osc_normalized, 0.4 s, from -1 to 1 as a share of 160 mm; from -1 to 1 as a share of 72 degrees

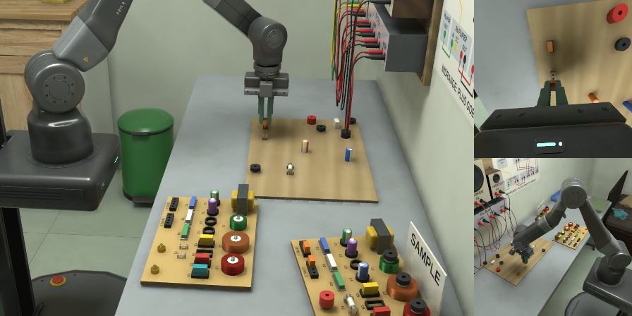R 540 195 66, 0 0 -100, 100 0 0, 9. Base. Camera 565 -1333 735, -6 89 -46, 100 7 1

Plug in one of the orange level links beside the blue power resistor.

[-0.202, -0.414, 0.167, 0.000, 0.000, 0.000, 0.88, 0.000, 0.000, 0.000]
